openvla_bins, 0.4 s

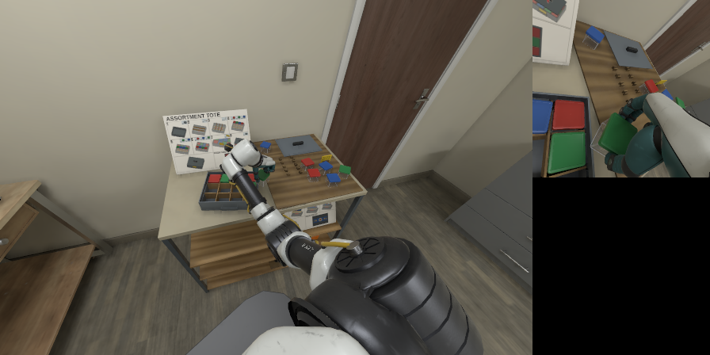R -18 -8 793, 2 73 68, 55 -58 60, 47, tips 15 16 124, 24 78 125, 7 77 125, -10 41 62, -22 40 56. Base. Head -40 43. Camera 661, 1 -72 -69

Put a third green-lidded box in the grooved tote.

54 128 128 127 101 99 83 128 129 128 128 126 128 128 126 127 128 129 126 128 129 126 128 128 128 128 128
